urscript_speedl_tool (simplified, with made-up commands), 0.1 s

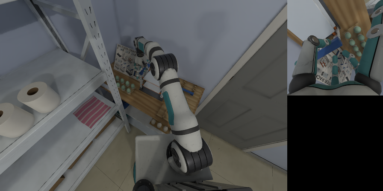R -19 672 743, 3 100 1, -84 2 55, 46, tips 0 -31 146, 112 -36 130, 18 25 146, -18 25 147, -112 -36 130. Base. Camera 952, 0 82 57, 100 0 0

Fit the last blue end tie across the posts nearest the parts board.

speedl(in_tool([-0.006, 0.004, -0.016, 0.00, 0.00, 0.00]), a=5)
rq_move(181)
set_thumb([0.000, 0.000, 0.000])
set_index([0.000, 0.000, 0.000])
set_middle([0.000, 0.000, 0.000])
set_ring([0.000, 0.000, 0.000])
set_little([0.000, 0.000, 0.000])
set_base([0.000, 0.000, 0.00])
